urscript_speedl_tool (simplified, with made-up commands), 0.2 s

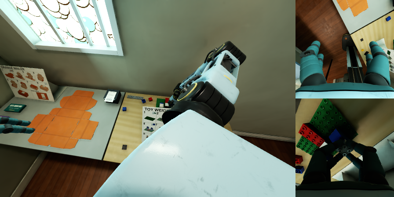R 215 716 434, 0 100 0, 60 0 -80, 4, tips 19 -10 129, 19 11 130, -19 10 130, -19 -11 130. L -414 296 56, 0 100 0, 62 0 79, 112, tips 19 66 131, 19 -66 131, -19 -66 131, -19 66 131. Base. Head -52 54. Camera 1563, 0 81 59, 100 0 0

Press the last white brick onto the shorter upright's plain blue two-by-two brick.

right: speedl(in_tool([0.001, 0.000, -0.005, 0.00, 0.00, 0.00]), a=5)
right: rq_move(255)
right: set_thumb([0.008, -0.081, 0.044])
right: set_index([-0.010, 0.132, 0.087])
right: set_middle([-0.010, 0.133, 0.087])
right: set_ring([-0.010, -0.133, 0.087])
left: speedl(in_tool([0.000, 0.000, 0.000, 0.00, 0.00, 0.00]), a=5)
left: rq_move(0)
left: set_thumb([0.000, 0.000, 0.000])
left: set_index([0.000, 0.000, 0.000])
left: set_middle([0.000, 0.000, 0.000])
left: set_ring([0.000, 0.000, 0.000])
set_base([0.000, 0.000, 0.00])
set_head([0.00, 0.00])
